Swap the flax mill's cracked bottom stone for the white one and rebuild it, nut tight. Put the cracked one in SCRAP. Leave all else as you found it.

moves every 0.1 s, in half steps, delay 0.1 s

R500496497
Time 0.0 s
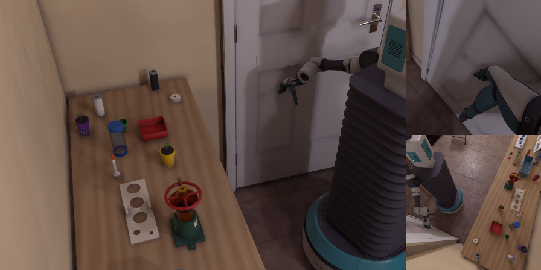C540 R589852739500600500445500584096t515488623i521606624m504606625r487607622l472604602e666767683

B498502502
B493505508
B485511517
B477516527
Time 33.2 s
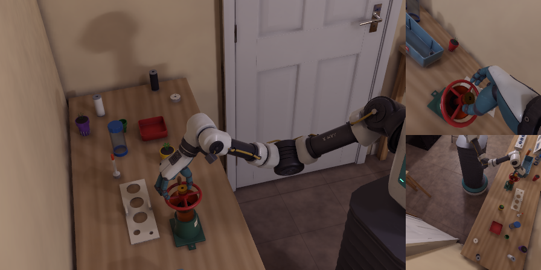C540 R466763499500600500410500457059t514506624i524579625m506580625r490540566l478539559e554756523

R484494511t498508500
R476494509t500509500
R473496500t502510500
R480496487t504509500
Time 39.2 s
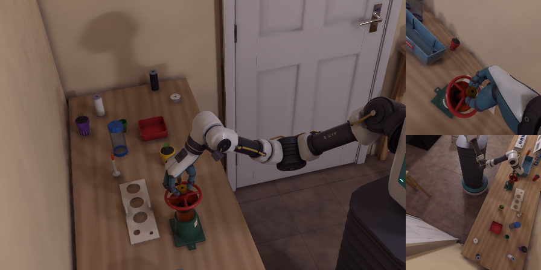C540 R470763500500600500410500457026t515525625i524565625m506566625r490540566l478539559e556757529

Ri500501500m500496500
Rt500503499i500499499m500501500
Rt501510498i500497499m500499499r500500499
Rt501514497i499494499m500498499r500500497l501500497
Rt501510498i499495499
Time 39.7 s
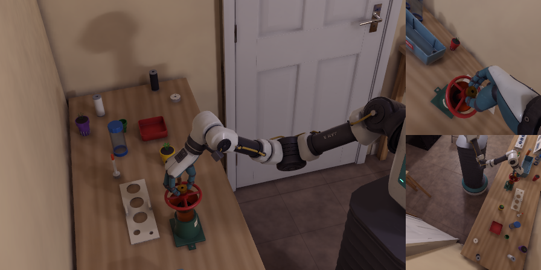C540 R470763500500600500410500457024t515526624i524565625m506565625r490540565l479539559e556757529

Rt500510498i499495499m500496499r500500497
Rr500500497l501500498
Rt501511498l500500498
Ri499494499r500500497l500500498
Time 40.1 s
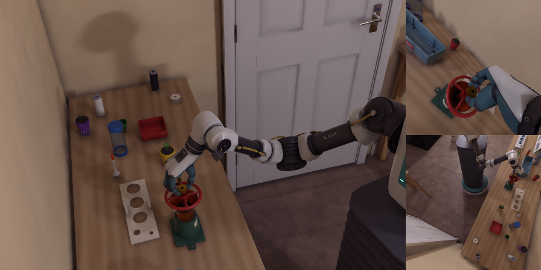C540 R470763500500600500410500457023t515526624i524564625m507565625r490540561l479539555e556757529

Rr500500497l500500498
hold
Rr500501497l500501498
hold
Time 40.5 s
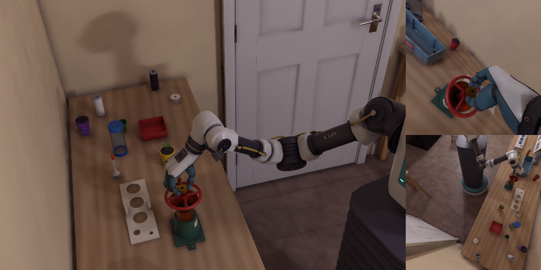C540 R470763500500600500410500457023t515526625i524564626m507565625r491540559l479539553e556757529

R503488500i499494498
R503480500t501512497r499501499l500501499
R501474498m499496498
R502470501r499501499l500501499
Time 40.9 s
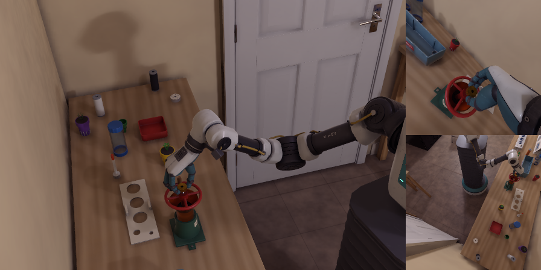C540 R470761501500600500410500457023t515527624i524564626m507565625r490541557l478541552e556756529

R496458515t501513497i499493498m500495498r500502499
R489446534t501514496
R476462565500498500500
R467490588i499492497
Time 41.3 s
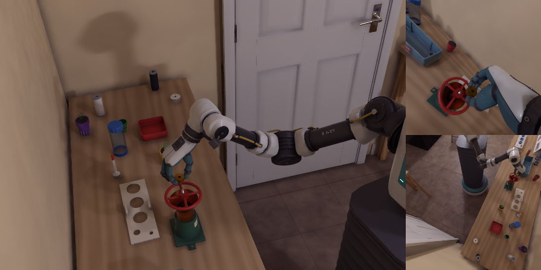C540 R467752507500600500410500456023t515527624i524565626m506565625r490543556l478542551e552749532

R465524594m499494498
R468546586502498501500
R472568574502498501500
R476578565
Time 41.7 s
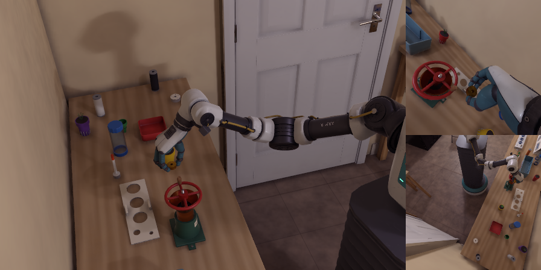C540 R460761525500600500411500455022t515527624i524564625m506565625r490543556l478542551e553745541

R480590553499498502500
R485596544
R489602532502498501500
R494604525502498501500
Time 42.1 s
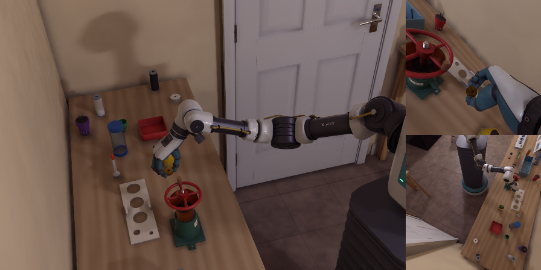C540 R456781535500600500411500454022t515527624i524564625m506565625r490543556l478542551e555747541

R496604515
R500600510502498501500
R502586504
R502564501
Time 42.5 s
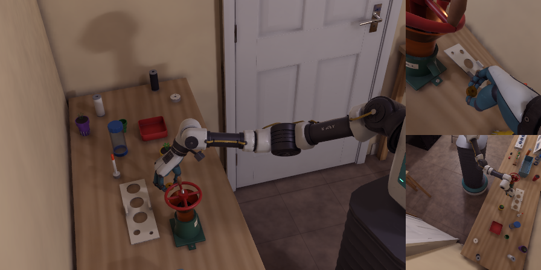C540 R455801538500600500412500453022t515527624i524564625m506565625r490543556l478542551e554749537

R503546500
R503532500
R504516498
hold
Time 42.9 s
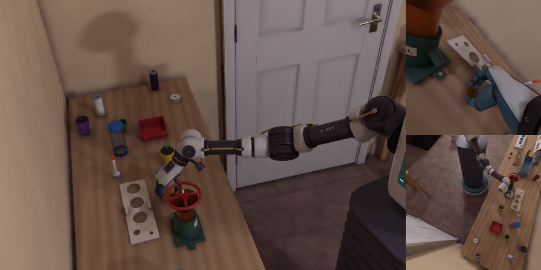C540 R454810538500600500412500453022t515527624i524564625m506564625r490543556l478542551e552749532

hold
hold
Rt501510498i499494499m500496499
Rt500503500i500498500m500499500
Rt500499500i500501500m500501500
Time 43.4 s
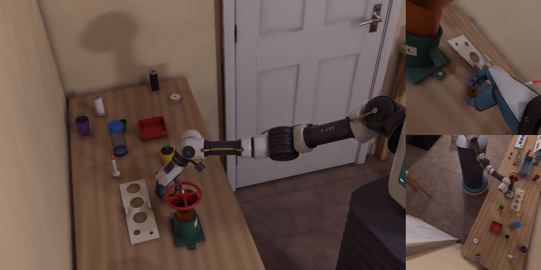C540 R454810538500600501412500453022t515527624i524564625m506565625r490543556l478542551e551748532

Rt500497500i500503500m500503500
Rt500495500i500505500m500505500
Rt500490500i500510500m500510500r500498504l500499504
Rt500489500i499511500m500507500r500499503l500499503
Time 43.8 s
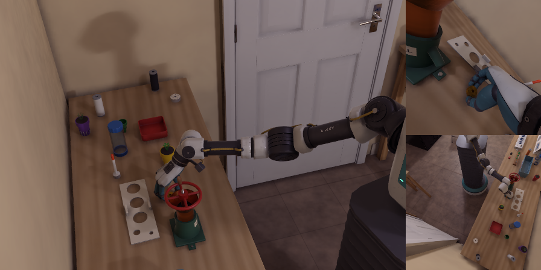C540 R454810538500600500412500453028t515525624i524567625m506569625r490543556l478542551e551748532

Rt501490500i499510500m501505500r500498507l501498506
Rt501493500i499507500m501502500r500499504l500499503
Rm501502500r500500504l500500503
R506494499t500499500i500504500m500501500r500499504l500500503
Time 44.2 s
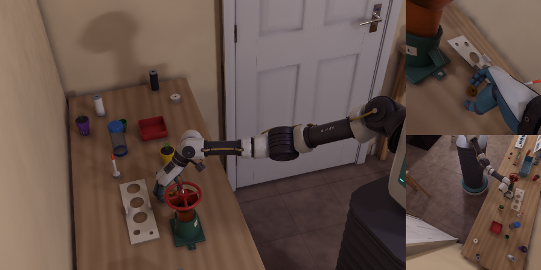C540 R454810538500600500412500453047t515515624i523578625m506575625r490541562l478539557e551748532

R504476498t500508500i500498500m500498500r500499503
R504452498500502500500t500515499i500493500m500494499r500500499l501500499
R504420498497510500500t501517498i500491500m500493499r500500497
R509398494494520501500t500498500i500498500m500502500r500500501l501500501
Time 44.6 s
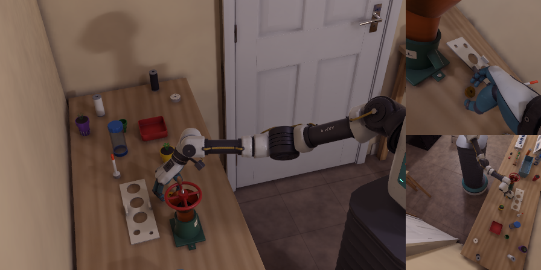C540 R454805538500600500411500454035t515524624i523575625m506572624r490540564l479540558e554750536

R511386488493530500500r500500502l500500502
R513386480493536500500m500505501r500500502
R513392472492538501500r500500501l500500501
R516400469490538500500
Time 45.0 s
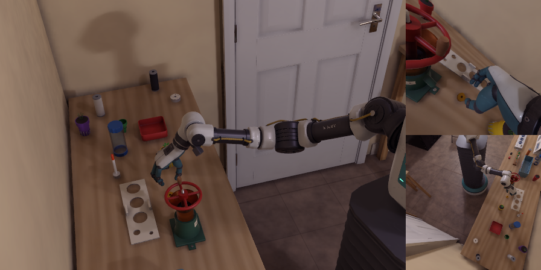C540 R456783535499600496403498474041t515519624i523575625m506575625r490540565l479540559e559750543

R518410466490540500500
R519414462491540498500
R522420454491538498500
R523422450490538500500
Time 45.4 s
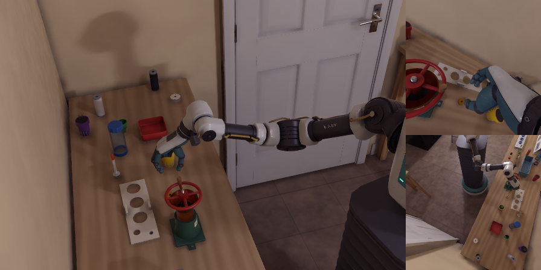C540 R459767529497600491400497498041t515519624i523575625m506575625r490540566l479539560e559750543

R526428442490538500500
R529434434493538500500
R537446420493540500500
R542468411493538500500
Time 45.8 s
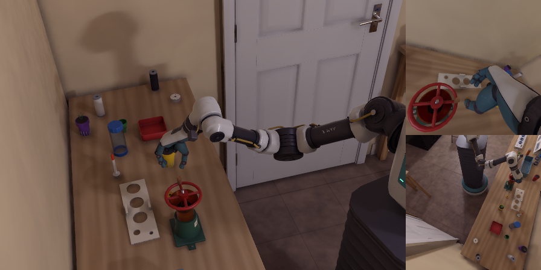C540 R463753518493599486403497526041t515519624i523575625m506575625r490540566l479539560e554752532

R536516422493534500500
R527560440494528498500
R516576469497516498500
R506566489
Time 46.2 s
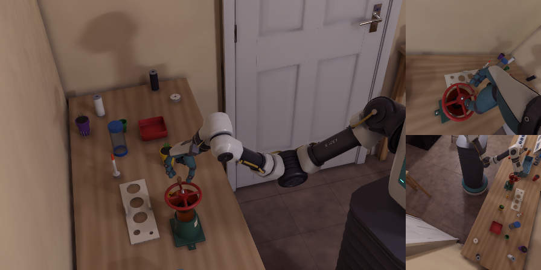C540 R470757501489598482414500550041t515519624i523575625m506575625r490540566l479539560e557762512

R503550500
R503538500
R502518497
hold
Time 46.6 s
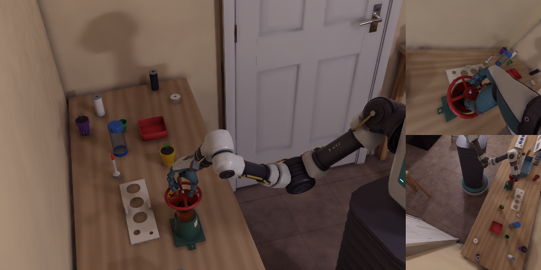C540 R470767501490598482414500551041t515519624i523575625m506575625r490540566l479539560e561766513

hold
R503496500
hold
Rt500505500i500496500m500495500
